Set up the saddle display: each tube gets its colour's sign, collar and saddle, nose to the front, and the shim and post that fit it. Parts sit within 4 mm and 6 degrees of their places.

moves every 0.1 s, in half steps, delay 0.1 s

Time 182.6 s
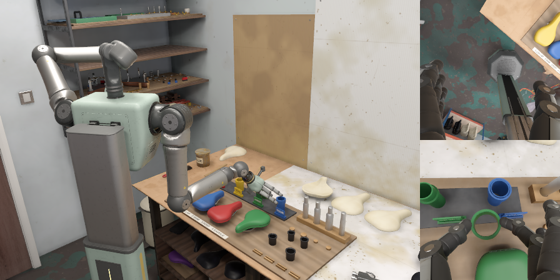C521 R559733655556578528562484423039t500465645i523582644m500521646r477579645e459691581 L373628711500600500595500469126t500576645i523426647m500426647r477426647e310549673

R477498593510500499500
R498500590510500499500
R516504579513500498500e520496556
R520510561513502498500e515496541
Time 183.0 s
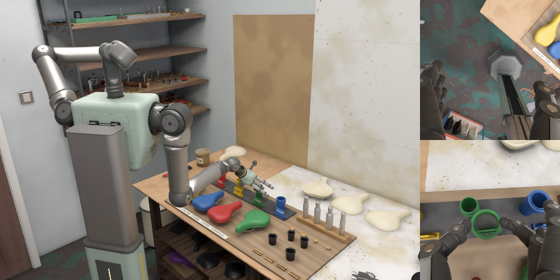C521 R553733675557576533561488422039t500465645i523582644m500521646r477579645e460691592 L373629712500600499595500469126t500576645i523426647m500426647r477426647e310549673

R515518537513502498500
R507516520510500499500
R501508505
R500500500503500499500
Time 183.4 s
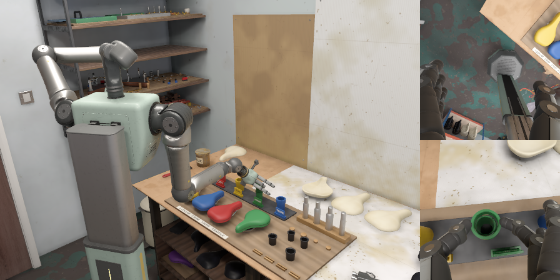C521 R557736685558572539560494421039t500465645i523582644m500521646r477579645e462690598 L373629711500600499595500469126t500576645i523426647m500426647r477426647e310549673

hold
R499498497
R499500497
R499504497
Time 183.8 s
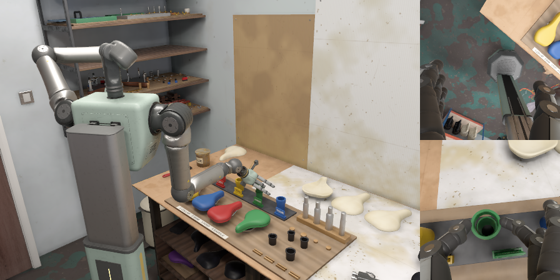C521 R557736686558571539560495420039t500465645i523582644m500521646r477579645e462690598 L373629712500600499595500469126t500576645i523426647m500426647r477426647e310549673

R500506496502500501500
R500506496
R499506497
R499508497
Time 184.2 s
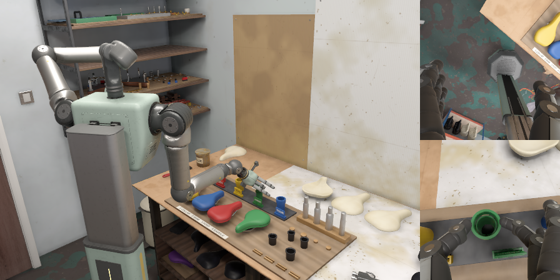C521 R557738685558571540560496420039t500465645i523582644m500521646r477579645e461690598 L373629711500600499595500469126t500576645i523426647m500426647r477426647e310549673

R501510498
R501510498
R501508498
R499508497
